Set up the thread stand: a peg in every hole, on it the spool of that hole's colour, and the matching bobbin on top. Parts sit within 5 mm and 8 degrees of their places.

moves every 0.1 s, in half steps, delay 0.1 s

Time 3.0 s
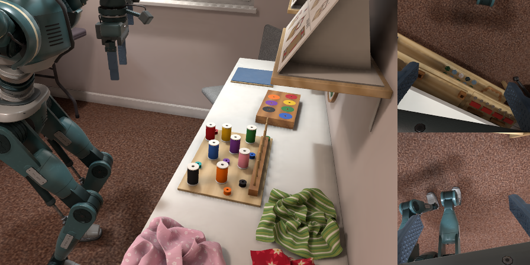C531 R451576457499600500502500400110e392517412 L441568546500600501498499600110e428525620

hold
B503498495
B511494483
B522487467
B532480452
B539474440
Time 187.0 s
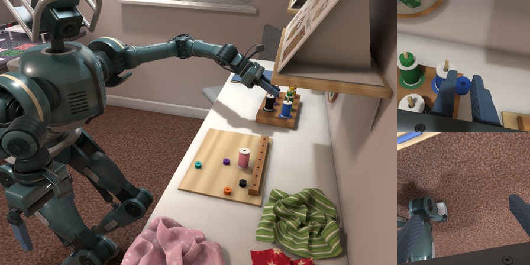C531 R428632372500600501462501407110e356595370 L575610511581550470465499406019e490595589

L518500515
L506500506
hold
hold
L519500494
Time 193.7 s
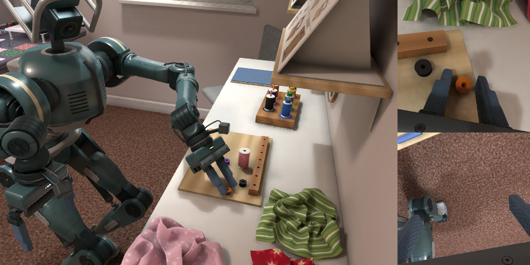C531 R428631372500600501462501407110e356595370 L525637411554571455435500424031e491599512

hold
L500500500
L500500500500500500485
hold
hold
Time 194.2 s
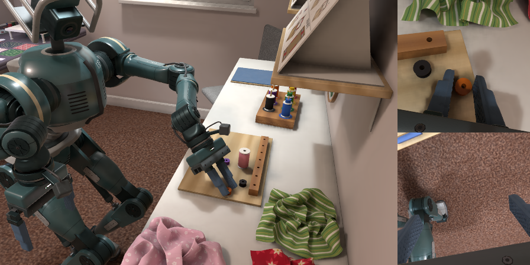C531 R428631372500600501462501407110e356595370 L525638411554571454435500424021e490600512

hold
hold
L500500500500500500494
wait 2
L500484500
L502466507
L509446529
L517438554500498500500
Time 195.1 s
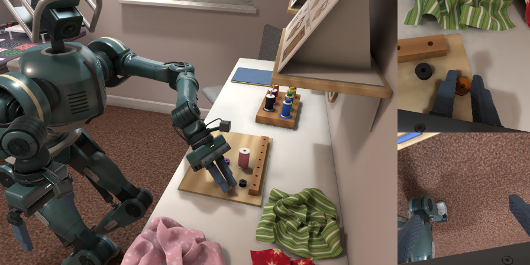C531 R428631372500600501462501407110e356595370 L525634411554571454435500424019e491598512

L526442579499496502500
L529456594499496502500
L534468605500496500500
L535476609500494500500
L534480606502494501500
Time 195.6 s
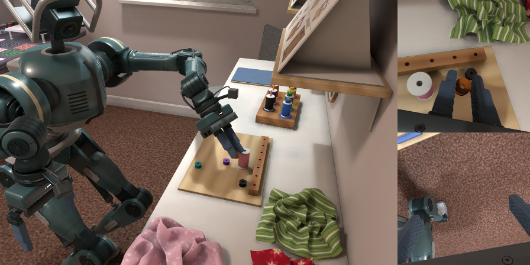C531 R428631372500600501462501407110e356595370 L532621432555571455437500422019e498592532

L536484607502494501500e507492597
L536486607500496500500e501492596
L535488609500496500500
L534486611500494500500
L534488606
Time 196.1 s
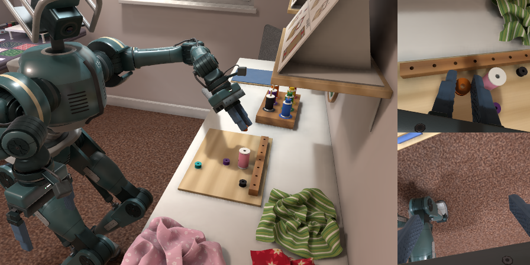C531 R428631372500600501462501407110e356595370 L541616461557570458441500419019e500591558

L535490609502494501500
L535490609502494501500
L533490608500494500500
L533492608500496500500
L535492609500496500500e463500572
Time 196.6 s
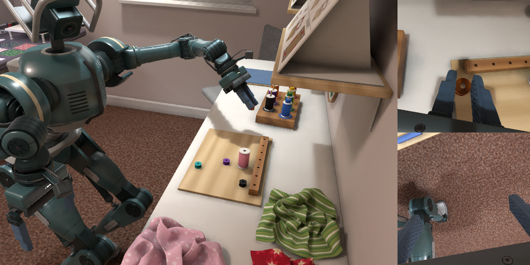C531 R428631372500600501462501407110e356595370 L550613490559571461445500416019e494593581

L535492609500494500500
L533492608500494500500
L533494608502494501500
L537494610502494501500
L538494606500494500500
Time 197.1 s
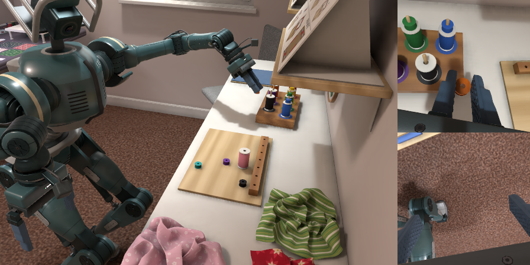C531 R428631372500600501462501407110e356595370 L560611519561571464449500414019e484594598

L542494607
L546496606500496500500
L551498600500496500500
L553500588500496500500
L546500564
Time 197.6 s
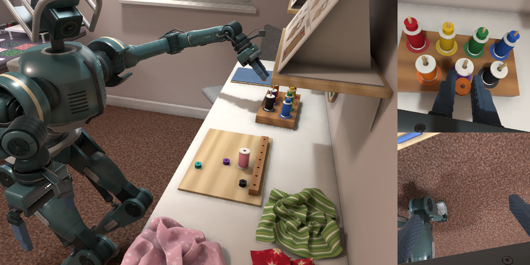C531 R428631372500600501462501407110e356595370 L571610546562571466452499412019e477596605

L535502539
L520502517
hold
hold
hold
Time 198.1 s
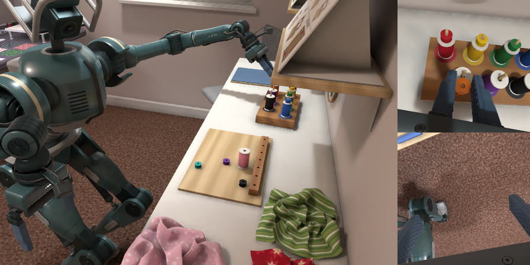C531 R428631372500600501462501407110e356595370 L579611556562571466453499412019e479596603

hold
L513500492
L527500484e521492475
L530502481e522492474
L521502488e515494482
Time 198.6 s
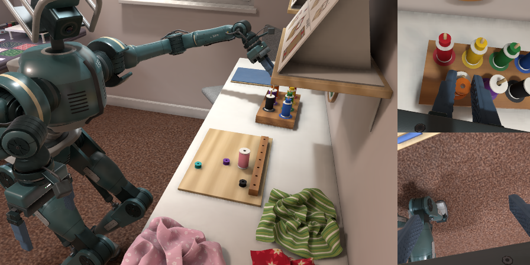C531 R428631372499600501462501407110e356595370 L582611554562571466453499412019e481595601

L510504495
L503508497
L500512500
L499516502
L499522502
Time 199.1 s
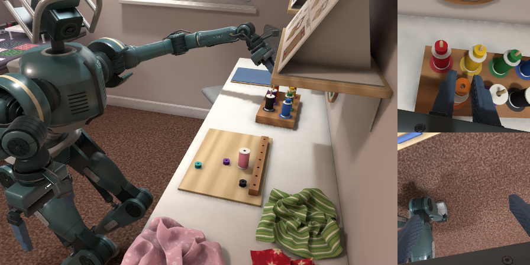C531 R428631372500600501462501407110e356595370 L584612552562571466453499412019e483595599

L500526500
L501522498
L500514500
L500506500
L500502500
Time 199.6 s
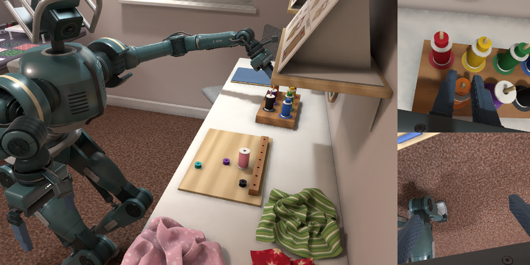C531 R428631372500600501462501407110e356595370 L584617553562571466453499412019e482597599

hold
hold
L500500500500500500512
hold
hold
hold
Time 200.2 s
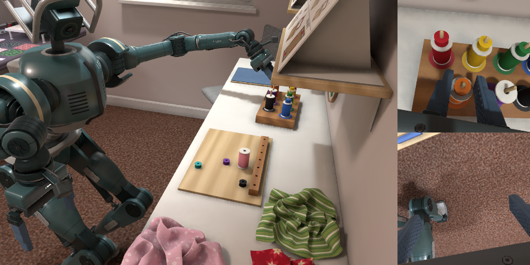C531 R428631372500600501462501407110e356595370 L584618553562571466453499412031e482597600

hold
hold
L492486506
L481472506
L465460497
L452460480
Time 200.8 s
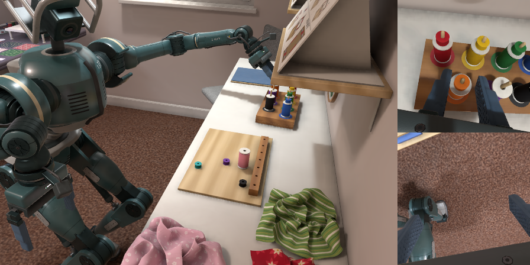C531 R428631372500600501462501407110e356595370 L582614553562571466453499412031e481596601

L442470453500498500500
L438484426
L440500410
L442508404
L446516404
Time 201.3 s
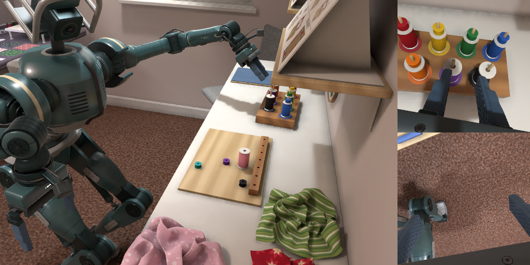C531 R428631372500600501462501407110e356595370 L566609537563570467454500411031e478595604

L451518401499498502500e524492472
L451520401
L450518403
L450520405500500500500
L450518403500498500500
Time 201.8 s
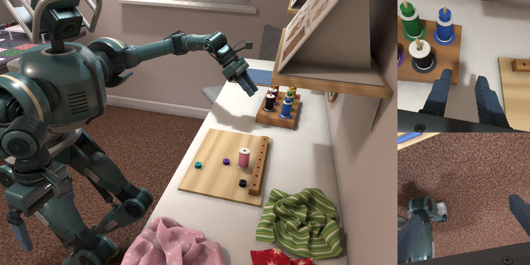C531 R428631372499600501462501407110e356595370 L553614511563571468455500411031e485594596

L449518402
L447520402e536492432
L449520402e533490427
L450518405500498500500
L448520404
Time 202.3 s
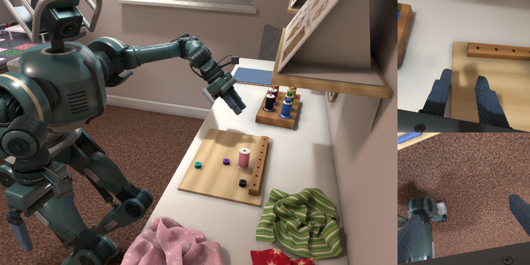C531 R428631372499600501462501407110e356595370 L539619486564571469456500410031e494593579

L448518404
L448518404
L450520405500498500500
L454524406e504500400
L459526410e498500411
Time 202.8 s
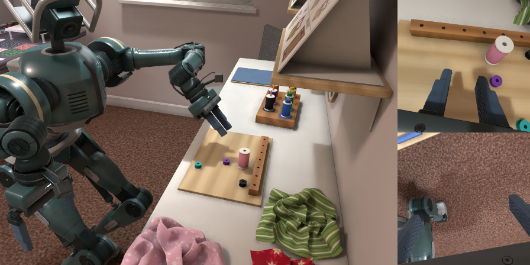C531 R428631372499600501462501407110e356595370 L525624460564571471458500409031e500593554

L474522434
L489518458
L498510480
hold
hold
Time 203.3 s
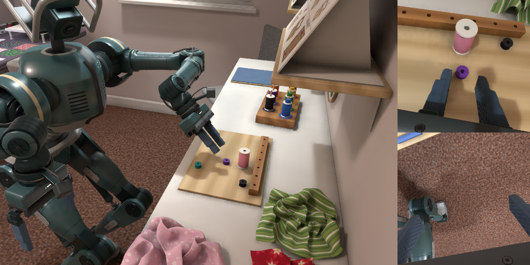C531 R428631372499600501462501407110e356595370 L520629447564571471458500409031e499594538

hold
L511512498
L522526493
L527534490
L523534489
L520526492
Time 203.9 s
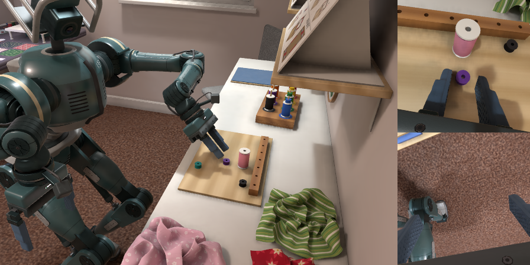C531 R428631372500600501462501407110e356595370 L524633446564571471458500409031e499597537

L515518494
L508510496
L503506499
hold
L500500500500500500484
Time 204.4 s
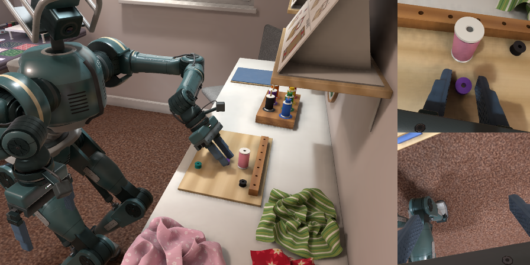C531 R428631372500600501462501407110e356595370 L527638444564571470458500409031e499599536

hold
hold
L500500500
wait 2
L501486503500500500496
L504468508
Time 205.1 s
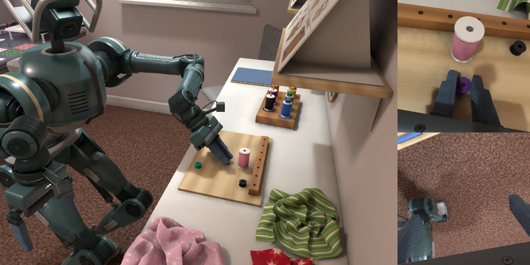C531 R428631372500600501462501407110e356595370 L527638444564571470458500409018e499599536

L515454530500498500500
L525452557
L536456582
L541466596500498500500
L543472603e495486595
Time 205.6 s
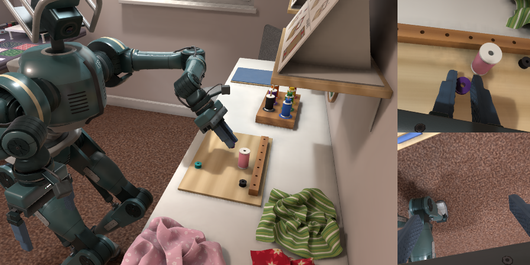C531 R428631372500600501462501407110e356595370 L532627455564571471459500409018e500595547

L543476603500498500500e489488595
L543478603500496500500
L544480601
L545480604500498500500
L545480604500498500500
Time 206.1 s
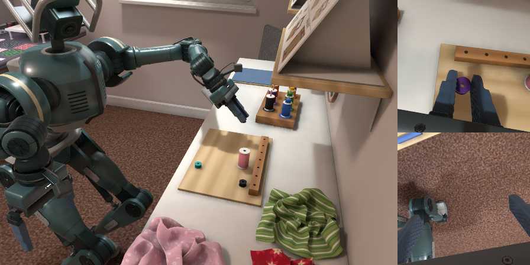C531 R428631372500600501462501407110e356595370 L544621482565571472461500408018e497593572

L543480603
L543480603500496500500
L544480601e465498560
L544480601e465496554
L545480604500498500500e464500551
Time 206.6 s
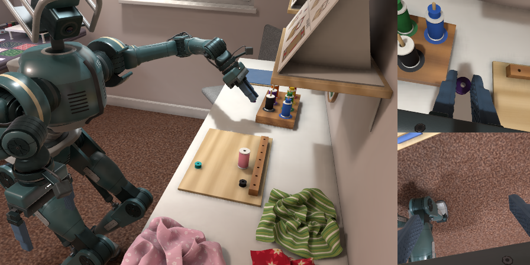C531 R428631372500600501462501407110e356595370 L555615510565571473463499407018e488594591

L547482605500496500500e466500543
L550484597
L550484589
L543492565503498499500
L532498536
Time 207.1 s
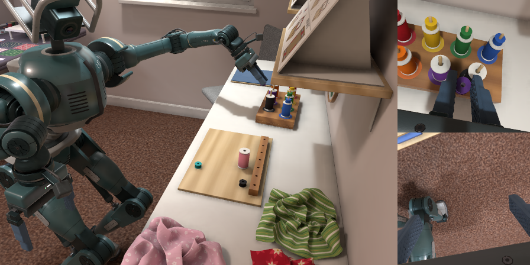C531 R428631372500600501462501407110e356595370 L568611536566571474464499407018e481594601

L518500515500498500500
hold
hold
hold
hold
L515500494
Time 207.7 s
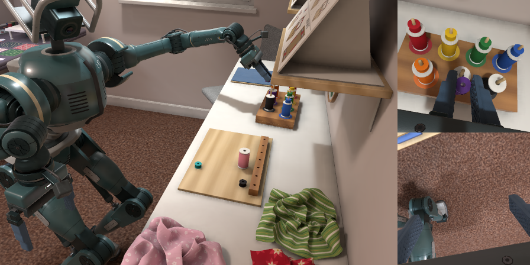C531 R428631372500600501462501407110e356595370 L573610541566571475465500406018e481594601

L531500489
L532502487
L523504493
L511506498
L504508499
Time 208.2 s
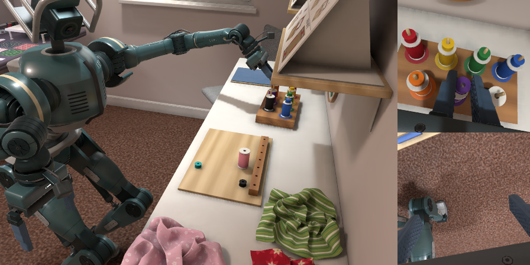C531 R428631372500600501462501407110e356595370 L578611539566571475465499406018e484594597

L500512500
L500516500
L500524500
L500526500
L500522500
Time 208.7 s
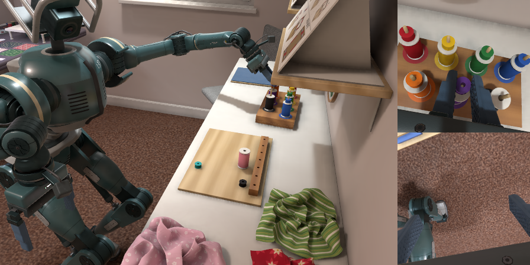C531 R428631372500600501462501407110e356595370 L579615539566571475465500406018e484595597

L498514499
L498508499
L500502500
hold
hold
L500500500500502500513
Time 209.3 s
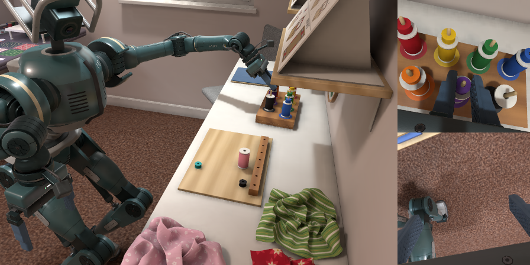C531 R428631372500600501462501407110e356595370 L579618539566571475465499406018e484596597

hold
L502500501500500500500
hold
L500500500
hold
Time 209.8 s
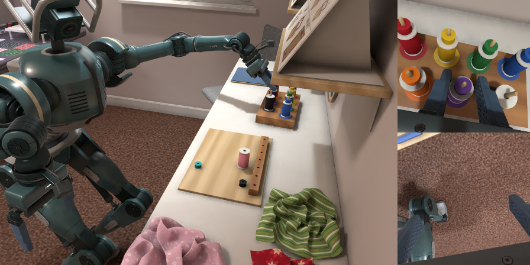C531 R428631372500600501462501407110e356595370 L579618539566571475465500406031e484596597

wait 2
L490486503
L480470504
L462456494
L450454474
L441464442501498498500
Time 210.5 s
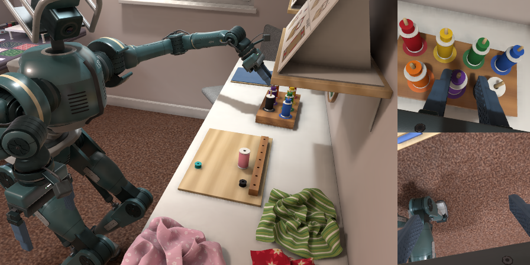C531 R428631372500600501462501407110e356595370 L573611538566571475465500406031e482595599

L440480416499498497500e512482483
L445498401
L448508398498498499500
L452516393
L456518394499498497500
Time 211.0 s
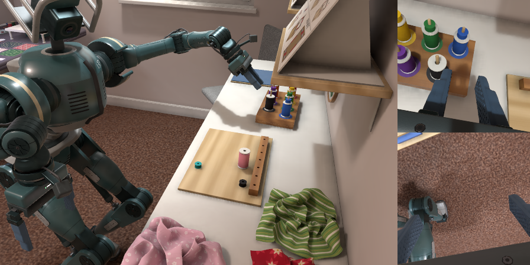C531 R428631372499600501462501407110e356595370 L558609515568569475467499406031e486592594

L456518394
L457518395e534494429
L457520395501498498500e533492420
L459520397499498497500e528494417
L457522395499498497500e524496409
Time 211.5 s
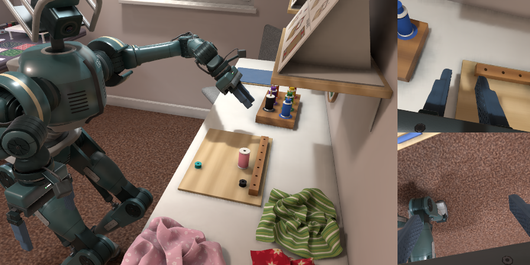C531 R428631372499600501462501407110e356595370 L547614487570568477468500405031e495590576

L459518395
L457520395499498497500
L457522397
L457522395499500497500
L460522394
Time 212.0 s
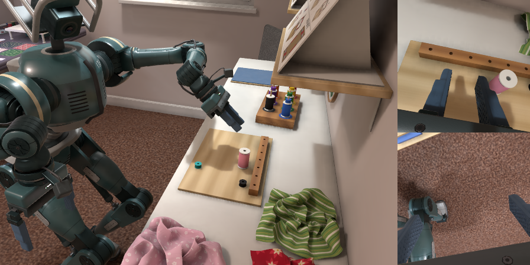C531 R428631372499600501462501407110e356595370 L535619459571566477470500405031e500591550

L464524395501498498500
L471524393499498497500e474500390
L481524394499498497500e466506394
L492524400e461510402
L504522425e467514428
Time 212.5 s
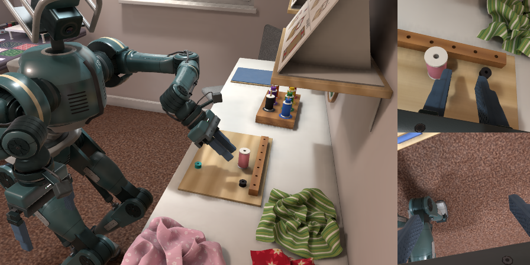C531 R428631372499600501462501407110e356595370 L527626431573565479472500404031e495592521

L514516452
L511508479
hold
hold
L502500501
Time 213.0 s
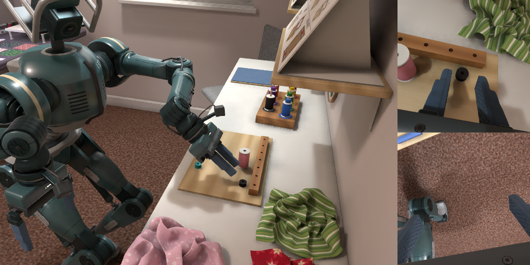C531 R428631372500600501462501407110e356595370 L529629422573565478471500404031e489595510

L504502499
L512512496501500498500
L519524494
L526532492
L528534493
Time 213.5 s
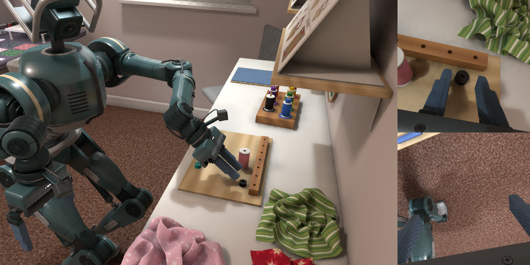C531 R428631372500600501462501407110e356595370 L532632421573564478472500404031e489596509

L521528494
L515518494
L510510497
hold
L502502501
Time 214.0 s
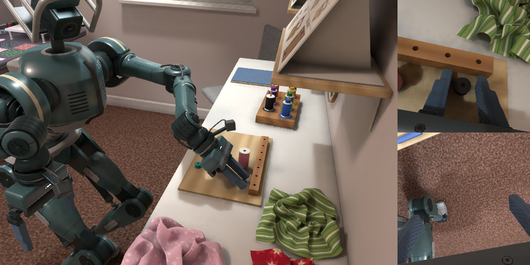C531 R428631372500600501462501407110e356595370 L536637420573564478471500404031e488600507

L500500500500500500484
hold
L500500500
hold
hold
L500500500500500500496
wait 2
L500484500
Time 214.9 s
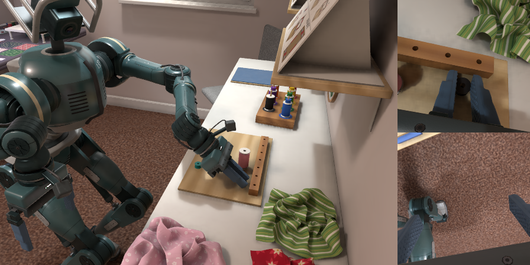C531 R428631372500600501462501407110e356595370 L536638420573564478471500404018e488600507

L501464504
L506440519
L512430538
L518434565
L522446585500502500500
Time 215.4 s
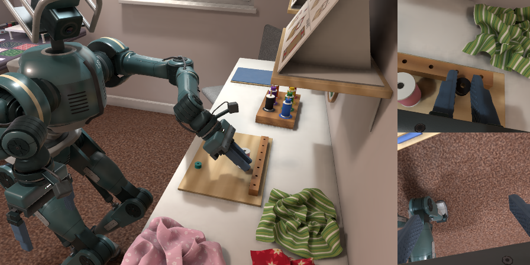C531 R428631372500600501462501407110e356595370 L538625425573564478471500404018e490594511

L526462599
L527476602499502502500
L528486604499502502500
L529488607500502500500
L527488606500502500500
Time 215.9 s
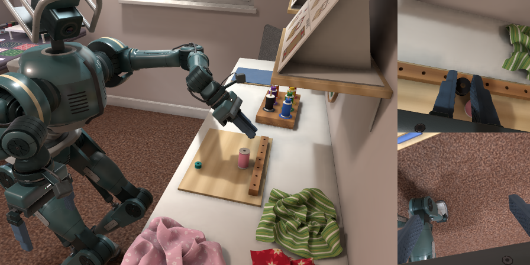C531 R428631372500600501462501407110e356595370 L545617452573564476469500405018e499590537

L525488606
L524488603500502500500e493498601
L525488606e486494597
L525488606502502501500
L524488605
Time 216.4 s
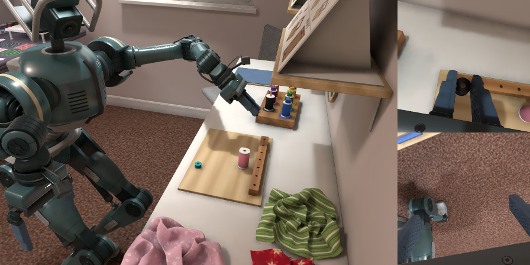C531 R428631372500600501462501407110e356595370 L552613480573564475467500405018e498590565

L524486605500502500500
L525488606
L529492607500502500500
L532494604
L538496599
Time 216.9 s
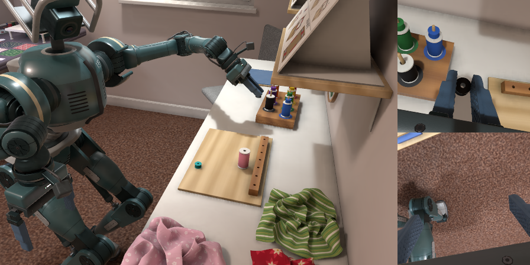C531 R428631372500600501462501407110e356595370 L559610508572564473465500406018e490592588

L541498592
L534500568
L523502544e485498518
L511502518
L504500508
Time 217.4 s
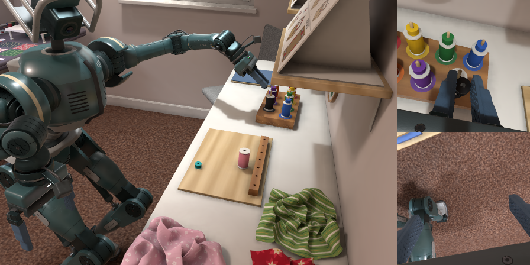C531 R428631372500600501462501407110e356595370 L567610526572564473465500406018e483594599

hold
hold
L515500492500502500500
L530500487
L532502487
L524504491
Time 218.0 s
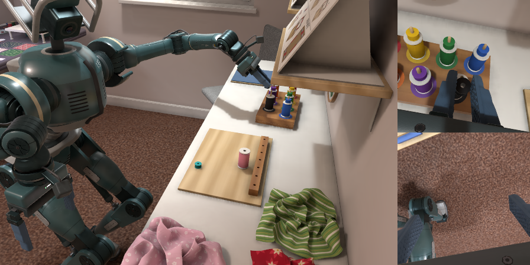C531 R428631372500600501462501407110e356595370 L570610525571564473465500407018e484594597

L511506498
L504508499
L500512500
L500516500
L500522500
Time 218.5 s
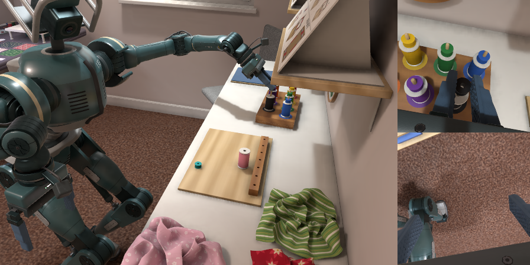C531 R428631372500600501462501407110e356595370 L574612524572564473465500406018e486594595

L500526500
L500522500
L500516500
hold
hold
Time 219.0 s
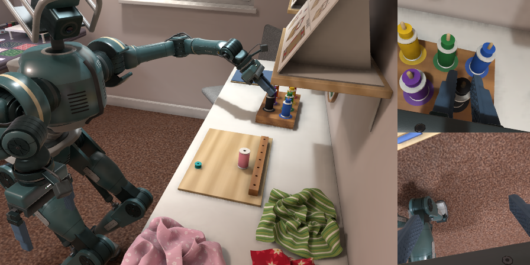C531 R428631372500600501462501407110e356595370 L574618524572564473465500406018e485596595

hold
L499500502500500500513
hold
L500500500
hold
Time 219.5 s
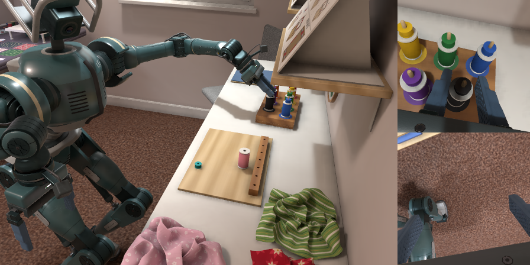C531 R428631372500600501462501407110e356595370 L574618524572564473465500406031e485596596

hold
hold
L489488502
L473474510
L446464522
L421466533
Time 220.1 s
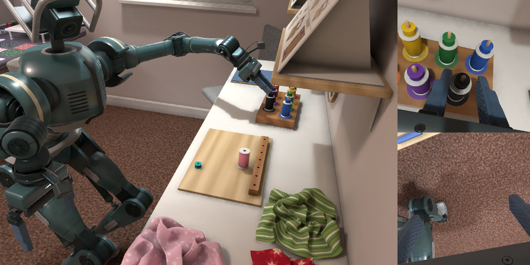C531 R428631372500600501462501407110e356595370 L570614526572564473465500406031e484596597

L406470542
L399476548
L404480546
L416482537
L437484517
